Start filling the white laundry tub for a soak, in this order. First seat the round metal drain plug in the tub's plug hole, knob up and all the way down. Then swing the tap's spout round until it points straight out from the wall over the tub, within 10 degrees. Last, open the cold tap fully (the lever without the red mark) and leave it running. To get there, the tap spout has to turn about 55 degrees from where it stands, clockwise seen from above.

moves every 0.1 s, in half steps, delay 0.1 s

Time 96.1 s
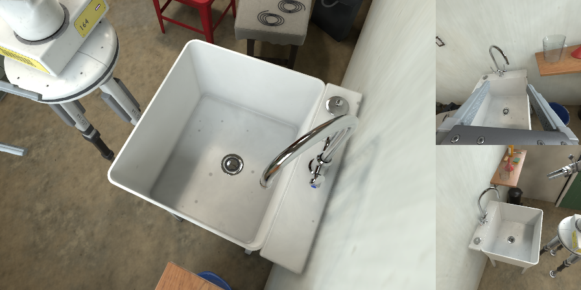C568 R419601300590541485469536412080e371517371

hold
R504502502
R512506505
R529516513498498502500
R547526522496496504496
R567536531496494506500
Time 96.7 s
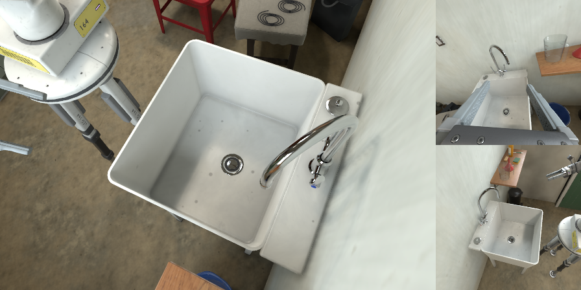C568 R421603302590541485469536412080e371517371

R584544536494494506497
R592550540494494508500
R596552544494494508500
R596552544492492508500
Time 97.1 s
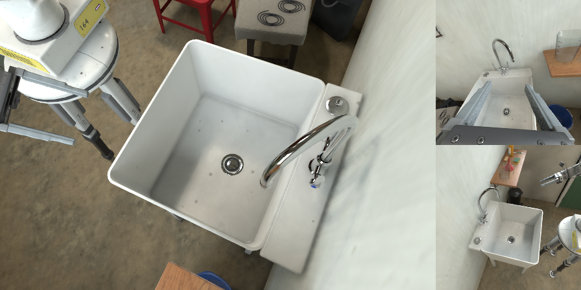C568 R436611308589544488472532409073e375517370

R596552544492492506495
R594552544494494506500
R594550544494494508500
R596552544492494508500
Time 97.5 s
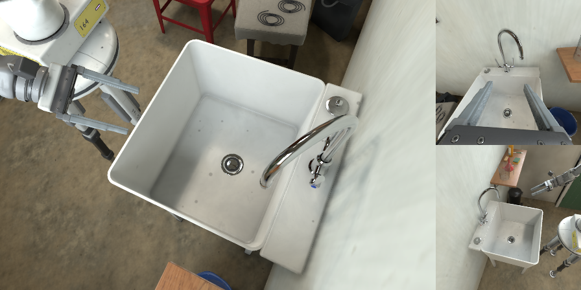C568 R455621316587548490475526407068e380519366

R596552542492492508496
R598552544494492508500
R596550542494492508497
R596552544494494506500
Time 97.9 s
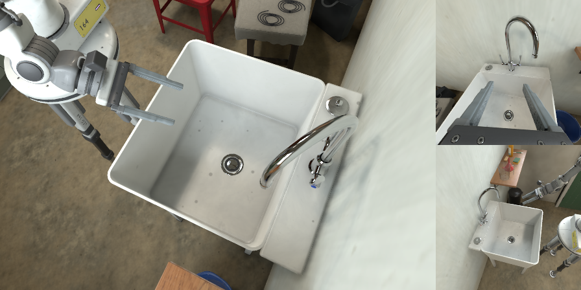C568 R471630324585552492478521405064e390523359

R596552542492494506500
R596552544492494508500
R596552544492494508495
R596550544494494506500
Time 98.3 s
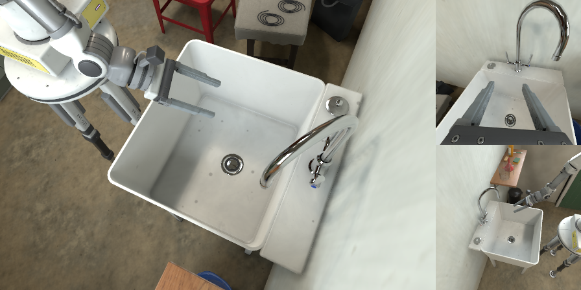C568 R492641333582556494482516403061e404529354

R596552542494492506500
R596552542492492508500e580546506
R596552544492492508496
R596552544492494506500
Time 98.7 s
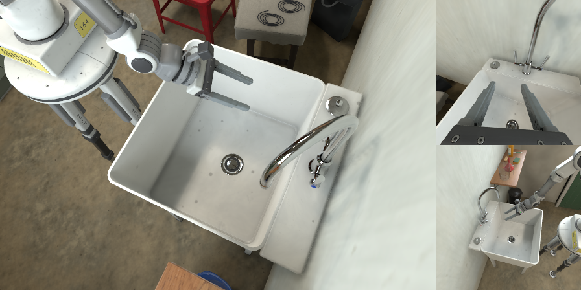C568 R511651341580560495486511402056e420538354

R596552542494494506497e586552548
R596552540494494506500e587554560
R596552540494494506500e581558562
R596554536492494506500e577566559
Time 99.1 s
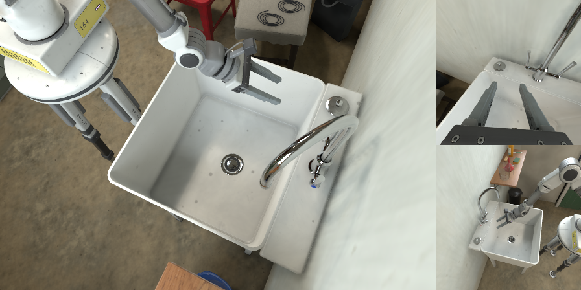C568 R529661350577564497491506401049e436548362

R596558534494494506496e570574549
R595560530494496506500e564580541
R593562524496498504500e555588528
R583560516496498502500e544590510
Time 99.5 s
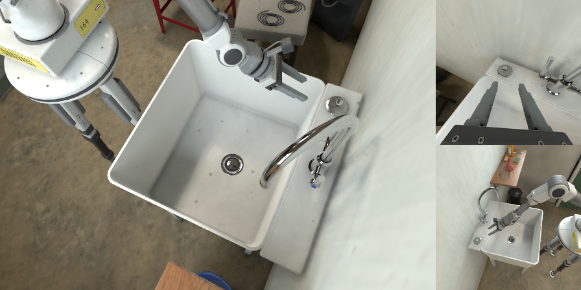C568 R546671356575567497494502400045e450562371

R570554509498498502500e534586498
R552542502e522568493
R534528498e514548493
R518516497e506526494
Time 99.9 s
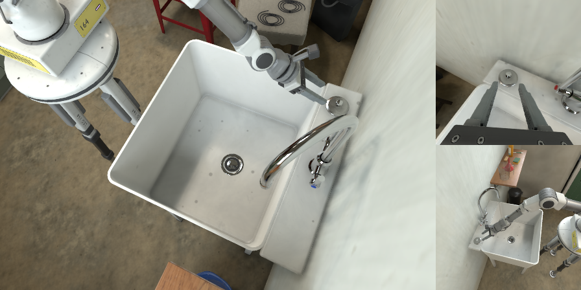C568 R562683359573569497496500400045e457578372

Re502510498
hold
hold
R502500500500500500497
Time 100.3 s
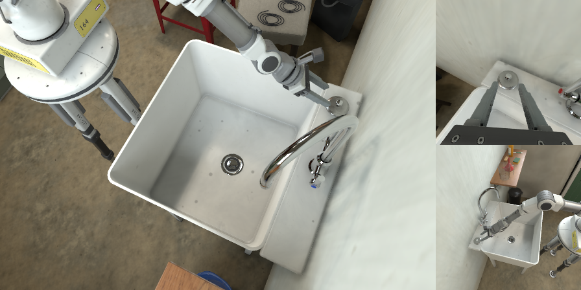C568 R564685359573568497496500400045e458582371

R508506500
R518514499500500500494
R532526499
R544536498500500500495
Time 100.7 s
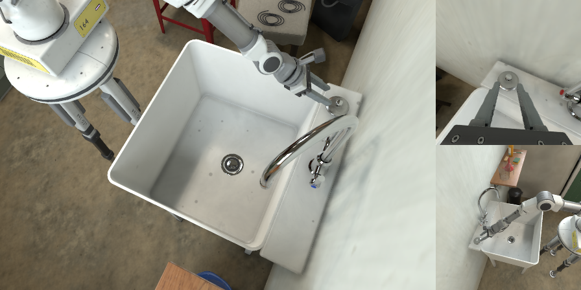C568 R565686359573568497496500400037e458584370

R546540498
R540536496
R528526499
R518516497
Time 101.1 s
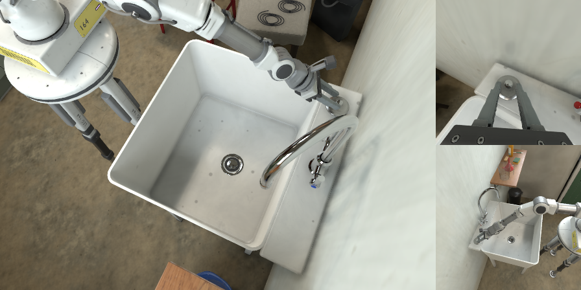C568 R574693359573569497496500400032e459599366

hold
R504502500
hold
R500502500500500500468
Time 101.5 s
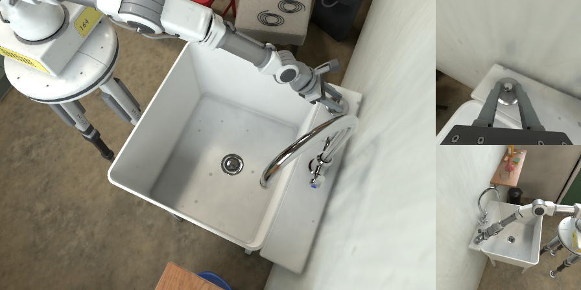C568 R576695358573568497496500400032e459604365

hold
hold
hold
hold
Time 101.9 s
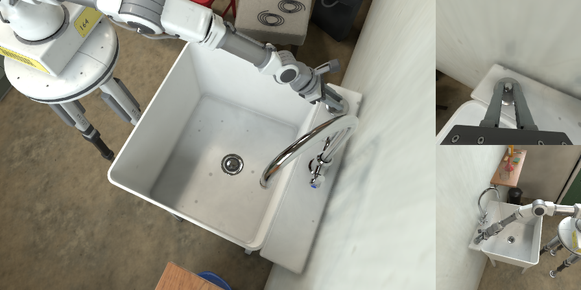C568 R576695358573568497496500400019e459605365

hold
R494492504
R486486509
R469478519498498500500
R449478526
R423478533500496500500e505398566
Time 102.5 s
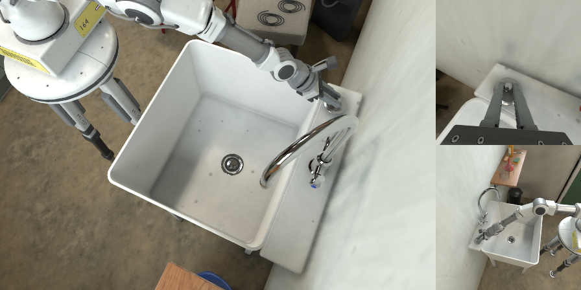C568 R574693360573568497496500400019e460598367

R408484536e497404570
R395502527500496500500e494426554
R396522513500496500500
R402552492500494502500
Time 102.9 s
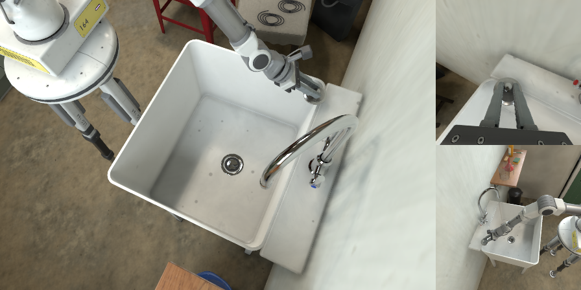C568 R557690366573568499498500400019e460580380

R415568478500494500500
R422580467500494500500
R424580463500494500500
R424582461500494502500
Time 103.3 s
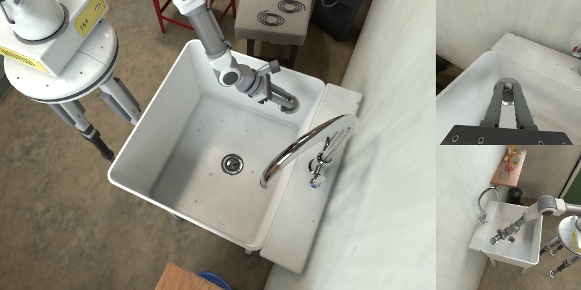C568 R540702363573568501502500400019e460582380

R426582463500494500500
R426582463500494500500
R424582461500494500500
R424580461500494500500
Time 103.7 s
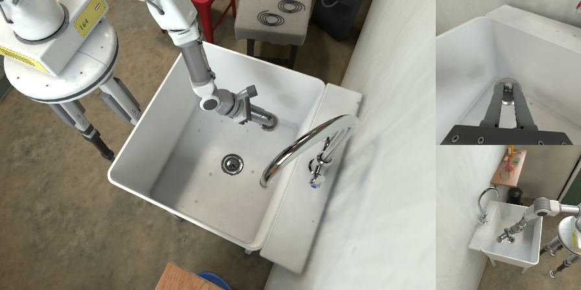C568 R526718356573568504506500400019e461593372

R426580463500494500500
R428580463500494500500
R428582461500494500500
R430586465500494500500e476586463
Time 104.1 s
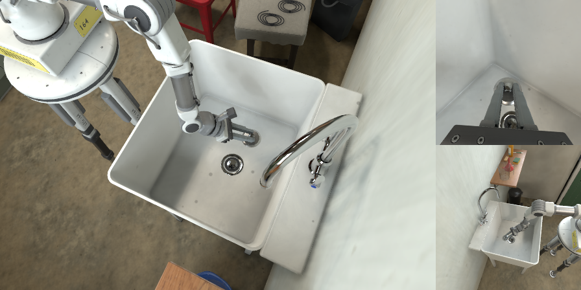C568 R512733348573568507510500400019e459607364

R437590469e473592469
R445596474500496500500e469598477
R451598476e463600482
R465590486
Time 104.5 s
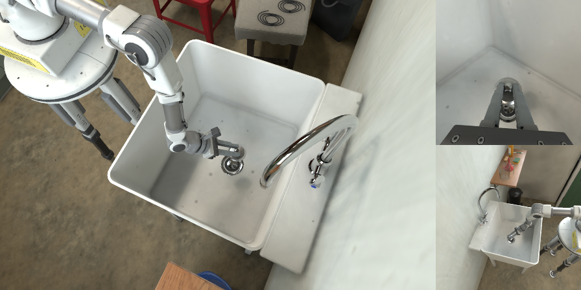C568 R499750342573568510513500401019e453624357

R478576493
R490556496
R494536498
R498516500
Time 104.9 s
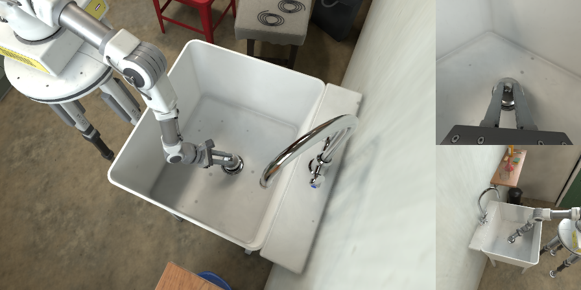C568 R494765340573568510514500401019e447640356

hold
hold
R504506498
R508514498500498500500
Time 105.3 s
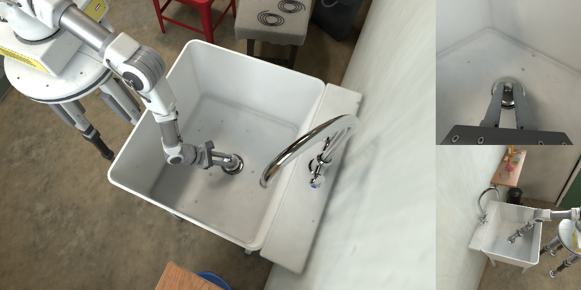C568 R494768340573568510514500401019e446642356

R508520498
R508524498
R504522498e482520491
R502516500e483514485
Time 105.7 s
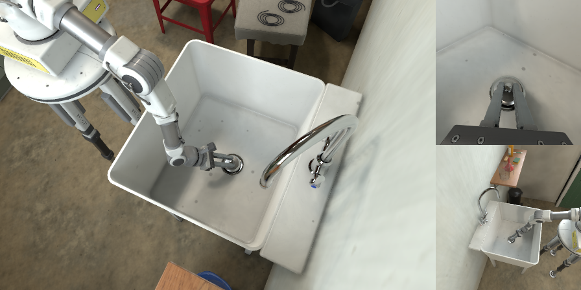C568 R495771340572568511515500401019e443646356

R500508500
R500506500500500500515
hold
hold
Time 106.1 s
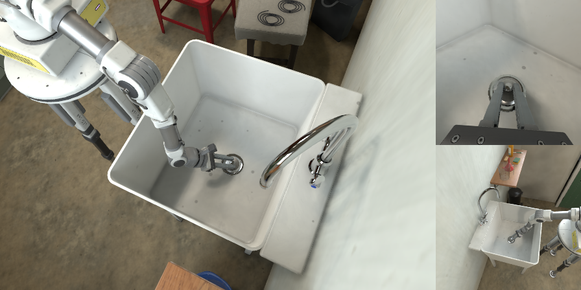C568 R495773340573568511515500401020e441648354

hold
hold
hold
R500488500
R500474500500500500503
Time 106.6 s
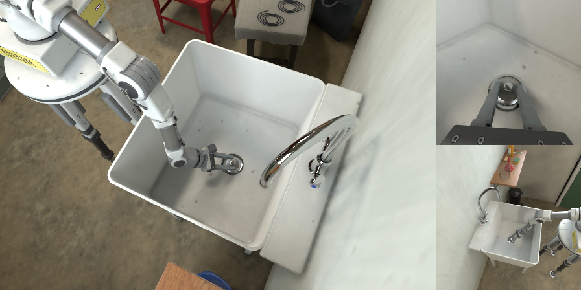C568 R495774340573568511515500401034e441648354

R502450498
R500430496500502500506
R501404488
R501390480500504498500e533392487
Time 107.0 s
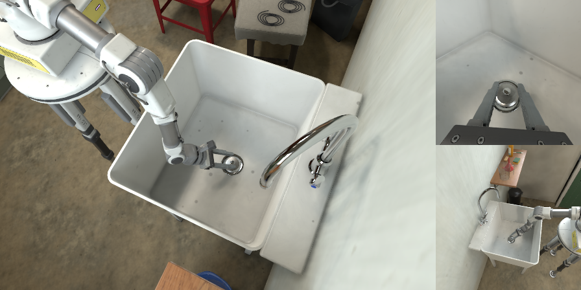C568 R495763339573568510514500401040e445639352

R502384466500508496500e525390487
R502384456500510496504e515396483
R502384448500512494500e505398480
R502386446500512494500
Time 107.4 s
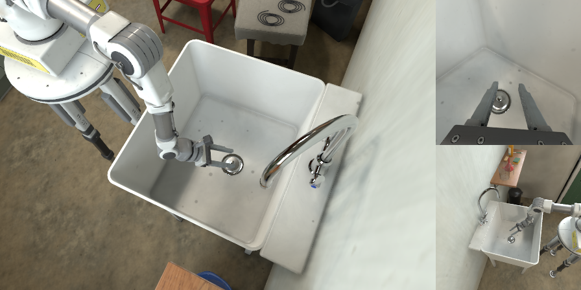C568 R496744334574567506509499400044e450618349

R502386448500512494500
R504386446500510494503
R504386446500510494500
R504386446502512494500e482404495
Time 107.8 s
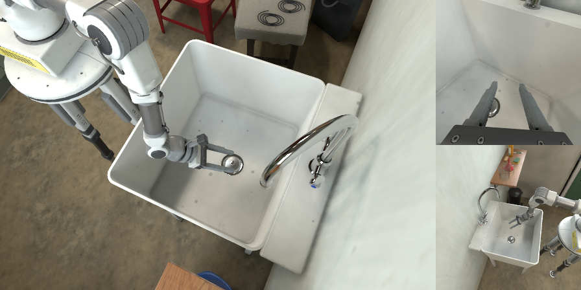C568 R496721323577564500501499400047e449598346

R502386446502512494500
R502386446500512494504
R502386444500512494500
R504388448500512494500
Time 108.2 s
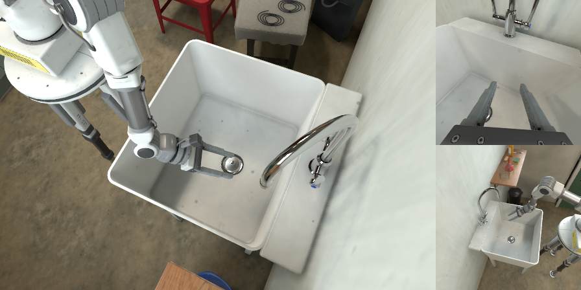C568 R496697312579560493492499400051e445580345

R502388446500512494500
R504388448500512494500e467420515
R508388448500512494500e467426517
R514392449500510496503e467432519
